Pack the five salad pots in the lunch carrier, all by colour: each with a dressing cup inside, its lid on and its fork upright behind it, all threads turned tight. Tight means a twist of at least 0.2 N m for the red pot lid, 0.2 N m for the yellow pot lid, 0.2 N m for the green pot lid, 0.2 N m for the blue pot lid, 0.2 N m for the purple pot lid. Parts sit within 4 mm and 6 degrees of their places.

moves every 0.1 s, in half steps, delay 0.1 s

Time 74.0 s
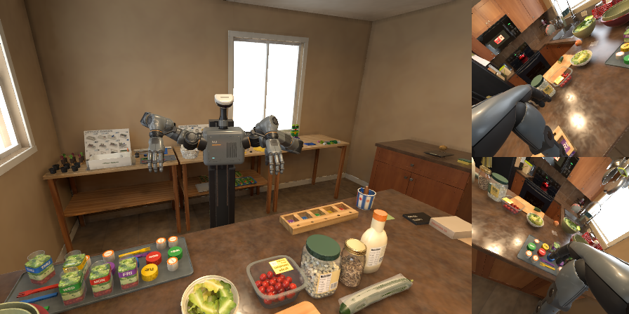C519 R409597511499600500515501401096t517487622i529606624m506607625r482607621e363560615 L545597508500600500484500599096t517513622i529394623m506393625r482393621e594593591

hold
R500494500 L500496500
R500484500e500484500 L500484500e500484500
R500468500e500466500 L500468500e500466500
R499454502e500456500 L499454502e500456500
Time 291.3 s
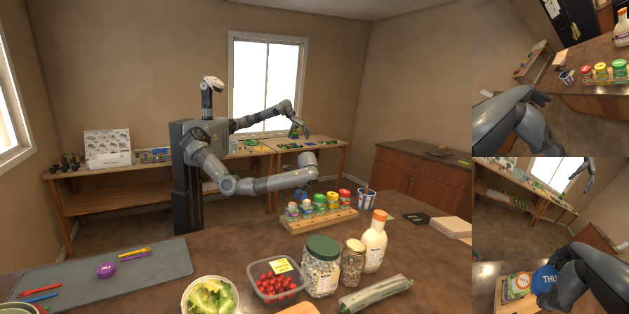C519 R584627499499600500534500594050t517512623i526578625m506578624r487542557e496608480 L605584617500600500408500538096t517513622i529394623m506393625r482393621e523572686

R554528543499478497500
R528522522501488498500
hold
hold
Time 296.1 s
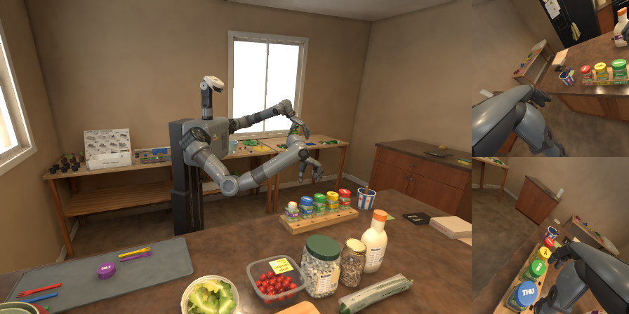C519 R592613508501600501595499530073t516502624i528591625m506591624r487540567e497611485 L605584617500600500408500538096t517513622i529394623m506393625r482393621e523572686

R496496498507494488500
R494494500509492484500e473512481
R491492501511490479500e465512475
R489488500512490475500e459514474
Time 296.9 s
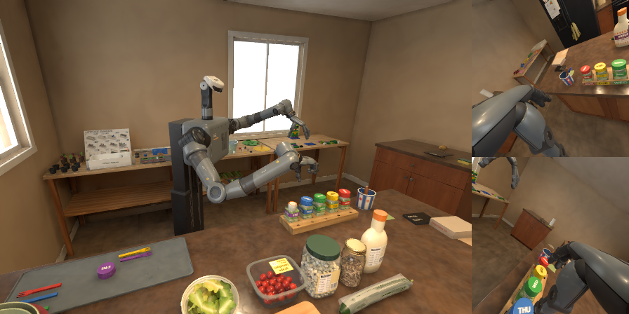C519 R589608509529594520585465539073t516502624i528591625m506591624r487540567e484616477 L605584617500600500408500538096t517513622i529394623m506393625r482393621e523572686

R461466499528494468500e428512471
R457460495533496468500e421510472
R450458484537502468500e414512478
R444456462541510469500e405518489
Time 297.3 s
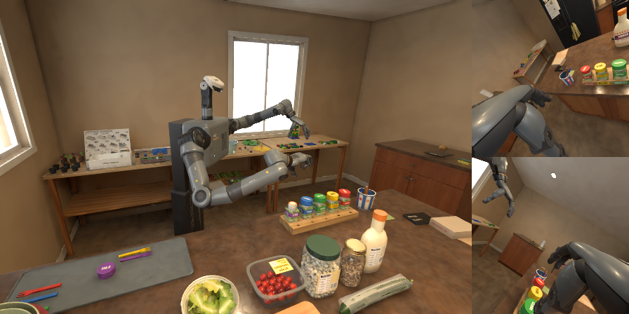C519 R581600509548578540573439531073t516502624i528591625m506591624r487540567e469618470 L605584617500600500408500538096t517513622i529394623m506393625r482393621e523572686

R442458431544518471500e401524505
R439466400542526472500e398528521
R433478373538536476500e398528534
R423488356536544480500e394524543
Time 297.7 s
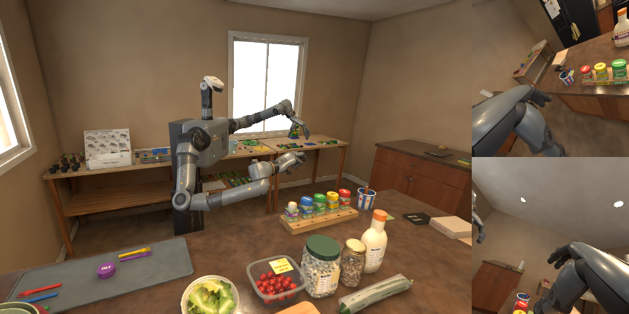C519 R570590493569552550560420499073t516502624i528591625m506591624r487540567e448623469 L605584617500600500408500538096t517513622i529394623m506393625r482393621e523572686

R409496342533550483500e392518547
R391496324528558483500e393508551
R368482293525574482500e399500556
R345464271518590483500e417496555
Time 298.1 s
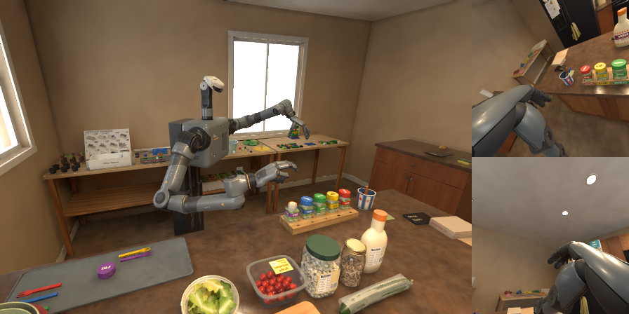C519 R550587457590532528541418460073t516502624i528591625m506591624r487540567e425626478 L605584617500600500408500538096t517513622i529394623m506393625r482393621e523572686

R323458268515598489500e439498549
R306472287516596498500e456502545
R299498321521590511500e466502542
R297520357529580518500e472502538
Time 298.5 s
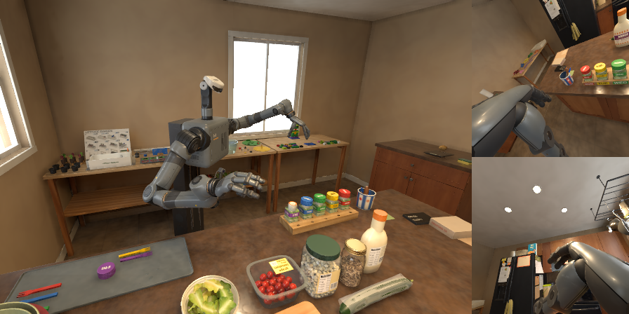C519 R513580408590528468501423436073t516502624i528591625m506591624r487540567e409625487 L605584617500600500408500538096t517513622i529394623m506393625r482393621e523572686

R305538396535566525500e476500533
R319550430538554528500e479498530
R338556462542544530500e481496527
R356560489544532531500e480494522
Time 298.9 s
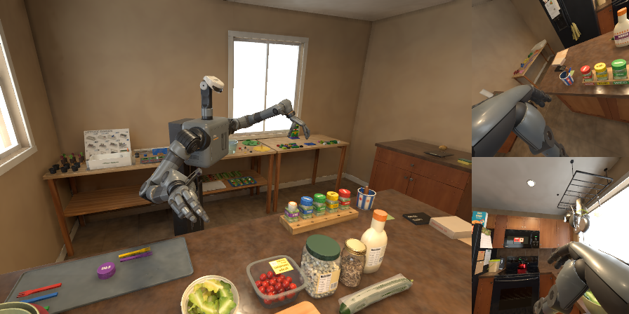C519 R473589386562554443482440422073t516502624i528591625m506591624r487540567e402624494 L605584617500600500408500538096t517513622i529394623m506393625r482393621e523572686

R371558508545522532500e477490519
R387554523545510533500e473482513
R407544533541500536500e465472505
R425532534539490537500e460460497
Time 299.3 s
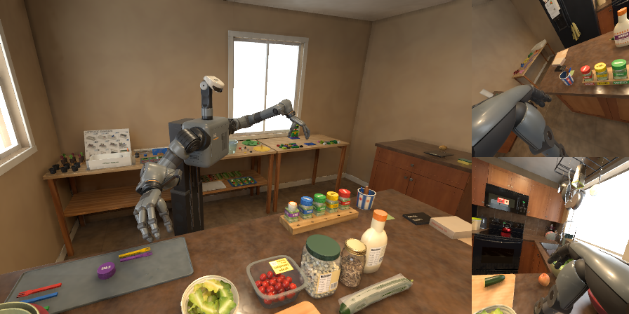C519 R444603390536585462485465407073t516502624i528591625m506591624r487540567e395620499 L605584617500600500408500538096t517513622i529394623m506393625r482393621e523572686

R443518529533484535500e457450489
R458506524528480533500
R470500520524478531500
R480496518521478528500
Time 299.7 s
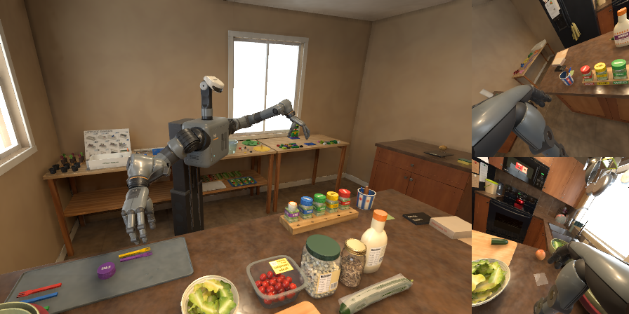C519 R434606396518597483502482402073t516502624i528591625m506591624r487540567e388612497 L605584617500600500408500538096t517513622i529394623m506393625r482393621e523572686

R485496515517480522500e476450484
R488496513514482519500e479456487
R492494510512486513500e485466489
R496496509509490510500e491476490
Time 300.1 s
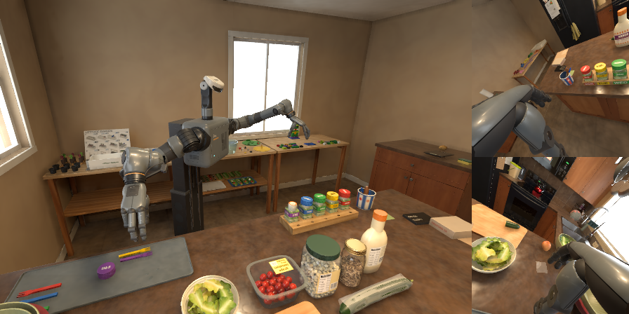C519 R430605399504600497518496402073t516502624i528591625m506591624r487540567e383601494 L605584617500600500408500538096t517513622i529394623m506393625r482393621e523572686

R498498506506494507500
hold
hold
R472526510500506500500t501499500i500502500m500502500
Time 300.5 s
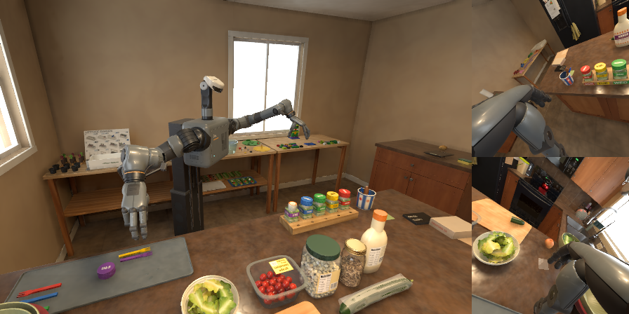C519 R430605400500600500522500402073t516502624i528591625m506591624r487540567e382598492 L605584617500600500408500538096t517513622i529394623m506393625r482393621e523572686

R443554522500512500500t501497500i500503500m500504500e509552553
R423574531501520498500e513564574
R415584534501524498500t500498500m500502500
R409590537500528500500i500501500
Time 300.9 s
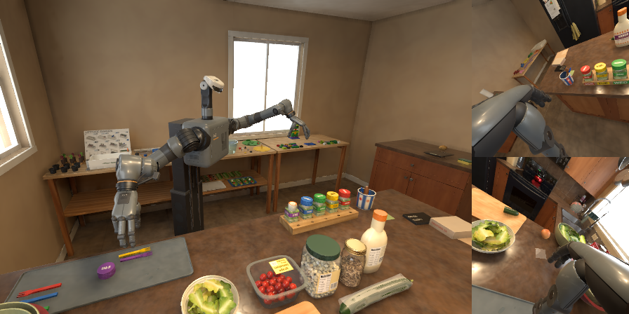C519 R417617405500600500511500401079t517499624i528594625m506595624r487540567e383606502 L605584617500600500408500538096t517513622i529394623m506393625r482393621e523572686

R409590537500530500500
R409588537500532500500
R409588537502532501500
R412588535502528501500
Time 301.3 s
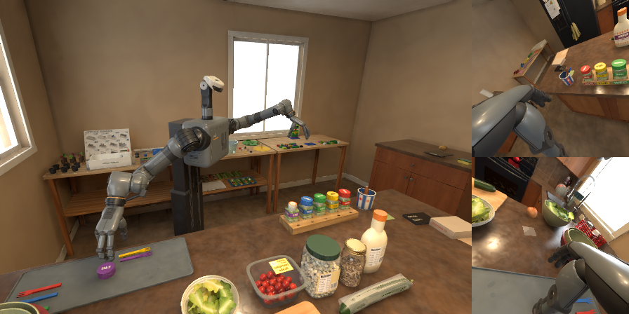C519 R395638413501600500486500401080t517499624i528595625m506595624r487540567e386615523 L605584617500600500408500538096t517513622i529394623m506393625r482393621e523572686

R417586533500522500500
R436574526499516502500
R458558518499512502500
R479534509
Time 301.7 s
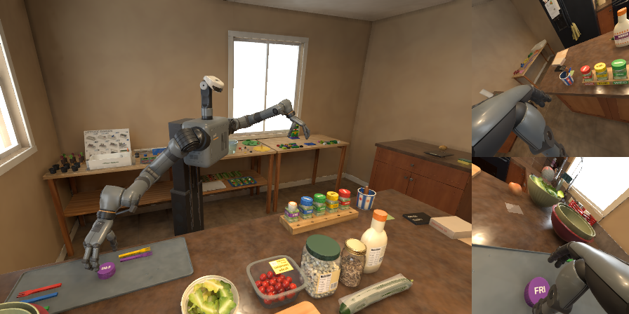C519 R382652418501600500474500403080t517499624i528595625m506595624r487540567e390618530 L605584617500600500408500538096t517513622i529394623m506393625r482393621e523572686

hold
hold
hold
R503516499t500505500i500496500m500495500
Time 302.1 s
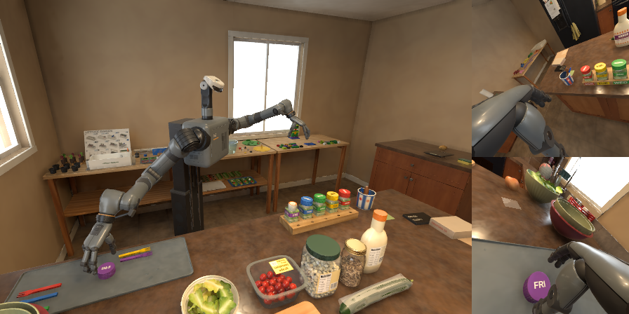C519 R380655419500600500473500404080t517499624i528595625m506595624r487540567e391619532 L605584617500600500408500538096t517513622i529394623m506393625r482393621e523572686

R505534498502500501500
R504542500i500496500m500495500
R503538499t500501500i500500499m500499500
R500528500t500506500i500497500m500497500r500500499
